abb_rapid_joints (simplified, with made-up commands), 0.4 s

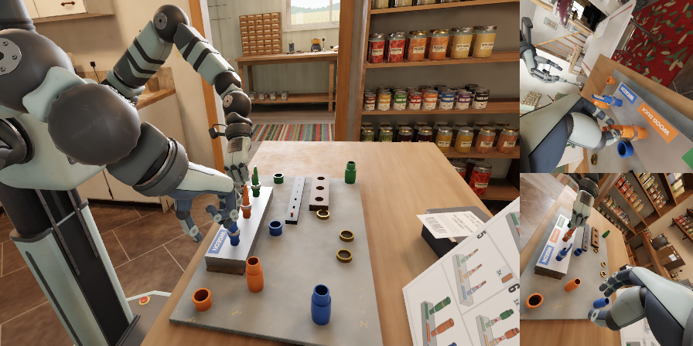R joints 134 46 47 79 43 -43 -95, 563 -271 219, -2 2 -100, 58 81 0, 31, tips 12 18 104, 20 61 105, 5 62 105, -9 34 55. L joints 134 2 15 96 -27 -20 -71, 519 2 122, 20 -4 -98, -1 100 -4, 2, tips 13 -29 104, 13 -50 106, 6 -37 56, -8 -35 50. Torso joints 727. Base. Camera 717 -565 460, -23 86 -45, 97 22 -8
T_ROB_R: MoveAbsJ [133.7,46.1,46.6,79.2,43.2,-43.2,-94.5], v10, fine, tool0;
T_ROB_R: g_MoveTo 31.2;
T_ROB_R: Set_thumb [12.2,17.7,104.2];
T_ROB_R: Set_index [20.0,61.3,104.9];
T_ROB_R: Set_middle [5.4,61.8,104.9];
T_ROB_R: Set_ring [-8.5,33.9,55.5];
T_ROB_L: MoveAbsJ [134.1,1.8,15.3,95.6,-26.9,-20.0,-71.4], v10, fine, tool0;
T_ROB_L: g_MoveTo 2.1;
T_ROB_L: Set_thumb [12.9,-28.6,104.2];
T_ROB_L: Set_index [13.3,-49.9,105.7];
T_ROB_L: Set_middle [5.6,-36.8,56.0];
T_ROB_L: Set_ring [-8.2,-35.1,49.7];
Set_torso [727.0];
Set_base [0.0,0.0,0.0];

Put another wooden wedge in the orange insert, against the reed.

T_ROB_R: g_MoveTo 31.3;
T_ROB_R: Set_thumb [12.4,17.5,104.2];
T_ROB_R: Set_index [20.0,60.5,104.9];
T_ROB_R: Set_middle [5.4,61.8,104.8];
T_ROB_R: Set_ring [-8.5,33.9,55.6];
T_ROB_L: MoveAbsJ [134.0,1.8,15.3,95.6,-26.9,-19.9,-71.5], v10, fine, tool0;
T_ROB_L: g_MoveTo 13.9;
T_ROB_L: Set_thumb [12.8,-20.5,104.0];
T_ROB_L: Set_index [12.9,-58.6,105.6];
T_ROB_L: Set_middle [5.6,-36.8,58.0];
T_ROB_L: Set_ring [-8.2,-34.1,52.7];
Set_base [0.1,0.0,0.0];
